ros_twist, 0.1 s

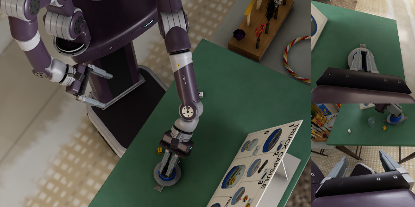R 261 -205 152, 50 56 -66, 62 -76 -18, 94. L 581 -195 51, 26 -70 -67, -93 -36 1, 14. Camera 1112 -473 1614, -42 22 -88, 60 80 -8

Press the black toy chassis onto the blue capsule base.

right_twist: {linear: {x: 0.000, y: 0.000, z: 0.000}, angular: {x: 0.00, y: 0.00, z: 0.00}}
right_gripper: {position: 0.094}
left_twist: {linear: {x: -0.001, y: 0.000, z: -0.027}, angular: {x: 0.00, y: 0.00, z: 0.00}}
left_gripper: {position: 0.000}
